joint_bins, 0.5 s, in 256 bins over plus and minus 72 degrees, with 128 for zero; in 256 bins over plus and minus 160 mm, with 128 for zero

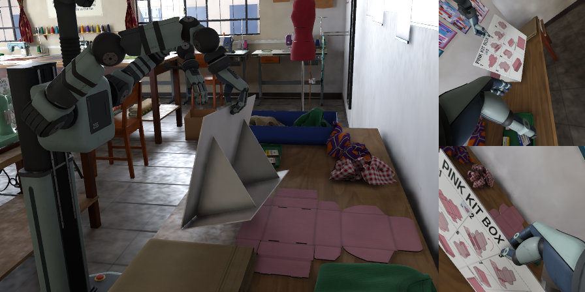R joints 134 3 41 47 62 -44 -43, 627 -140 313, -17 -1 -99, 99 2 -17, 0, tips 14 31 104, 18 41 105, 4 40 104, -10 39 101. L joints 153 71 63 124 66 -30 -74, 393 238 262, 0 0 -100, -65 76 0, 81, tips 13 10 103, 18 -89 104, 3 -89 105, -11 -90 102. Torso joints 650. Base. Camera 894 -1300 577, -25 92 -29, 97 25 -4

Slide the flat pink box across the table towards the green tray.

127 128 131 127 131 130 126 0 128 128 128 128 128 128 128 128 128 128 128 128 128 128 128 129 128 128 128 255 128 128 128 128 128 128 128 128 128 128 128 128 151 128 128 128
